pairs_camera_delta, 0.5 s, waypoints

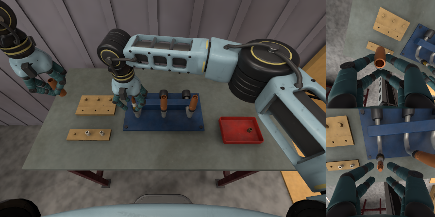R -108 -18 546, 0 54 84, 100 7 -4, 26, tips 18 -21 131, 19 21 131, -19 21 131, -19 -21 131. L -334 -63 481, 0 55 84, 92 -32 21, 16, tips 19 15 130, 19 -17 130, -19 -4 127, -19 5 127. Base. Head 0 57. Camera 633, 0 -55 -84

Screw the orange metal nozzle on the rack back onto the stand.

R: position x=+19 y=-10 z=+7 rotation rx=-0.2 ry=-40.0 rz=-61.7 grip=-1 thumb thumb_x=+0 thumb_y=+0 thumb_z=+0 index index_x=+0 index_y=-1 index_z=+0 middle middle_x=+0 middle_y=+1 middle_z=+1 ring ring_x=+0 ring_y=+0 ring_z=+0 | L: position x=+0 y=+0 z=+0 rotation rx=+0.0 ry=-0.1 rz=+0.0 grip=-15 thumb thumb_x=+0 thumb_y=-29 thumb_z=-17 index index_x=+0 index_y=+44 index_z=-32 middle middle_x=+0 middle_y=+30 middle_z=-25 ring ring_x=+0 ring_y=-30 ring_z=-24 | base forward=+0 left=+0 turn_left=+0.0
